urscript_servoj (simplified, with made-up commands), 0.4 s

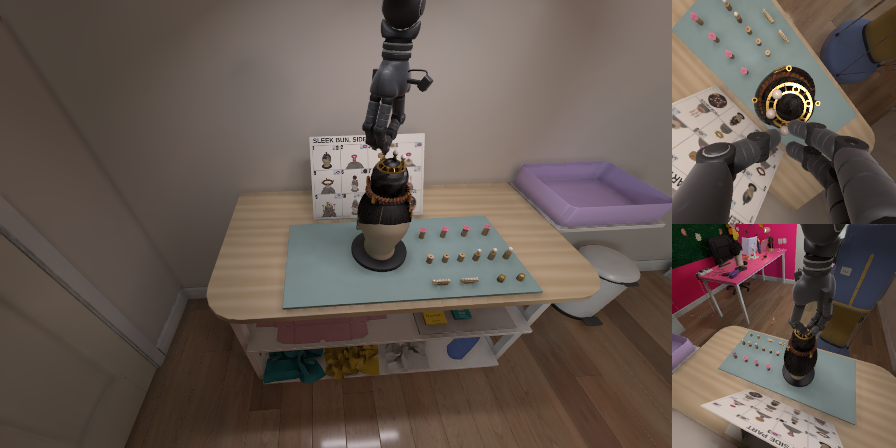R joints 131 12 -119 90 -71 43 14, 778 23 374, -4 2 -100, -87 49 5, 7, tips 0 -15 176, 15 14 178, -15 14 178. Torso joints 584. Base. Camera 139 14 657, 73 15 -66, 20 -98 0
servoj([2.2933, 0.2060, -2.0847, 1.5631, -1.2342, 0.7496, 0.2407])
rq_move(244)
set_thumb([0.000, -0.015, 0.176])
set_index([0.015, 0.014, 0.178])
set_middle([-0.015, 0.014, 0.178])
set_torso([0.584])
set_base([0.000, 0.000, 0.0000])

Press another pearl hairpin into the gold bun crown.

servoj([2.2886, 0.2040, -2.0867, 1.5592, -1.2361, 0.7545, 0.2371])
rq_move(255)
set_thumb([0.000, -0.010, 0.175])
set_index([0.015, 0.008, 0.178])
set_middle([-0.015, 0.007, 0.177])
